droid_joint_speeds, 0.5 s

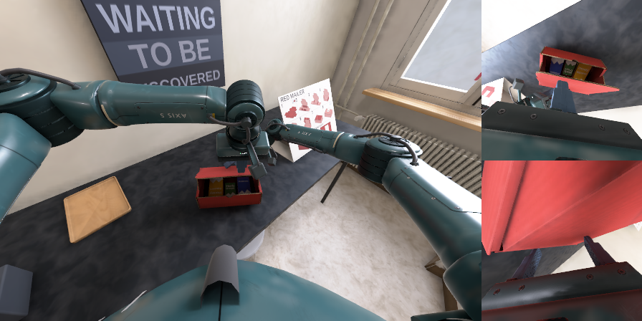R joints 77 23 -93 59 -46 58 -28, 566 -17 89, -8 76 -65, -67 44 60, 83. L joints 101 10 -92 102 -96 88 92, 424 -35 207, 28 0 -96, 0 100 0, 0. Torso joints 323. Base. Camera 112 -7 518, 74 -6 -67, -9 -100 0

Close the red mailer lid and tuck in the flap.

[0.00, 0.00, 0.00, 0.00, 0.00, 0.00, 0.00, 0.24, -0.03, -0.01, -0.10, 0.21, -0.22, -0.05, 0.24, 1.00, 0.000, 0.000, 0.000, 0.000]
